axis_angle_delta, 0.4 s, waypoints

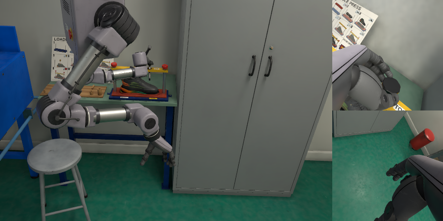R 143 -299 883, -28 -9 -96, 96 6 -29, 96, tips 15 -12 123, 26 105 124, 5 106 125, -16 106 122, -40 102 103. L 418 414 1008, 79 29 -54, 36 -93 2, 30, tips 15 -25 124, 23 -70 125, 5 -69 125, -12 -43 56, -28 -40 51. Base. Camera -258 -1154 1691, 39 76 -51, 90 -43 4

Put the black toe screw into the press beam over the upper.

right position: 0.0 0.0 0.0; thumb: 0.0 0.0 0.0; index: 0.0 0.0 0.0
left position: 0.0 0.0 -1.6; rotation: -0.30 0.95 -0.13 0.5; gripper: 1.5; thumb: 0.3 -2.8 -0.9; index: -0.1 1.5 -0.4; middle: 0.0 1.3 -0.5; ring: 0.0 0.0 0.0; little: 0.0 0.0 0.0
base: 0.1 0.0 0.0
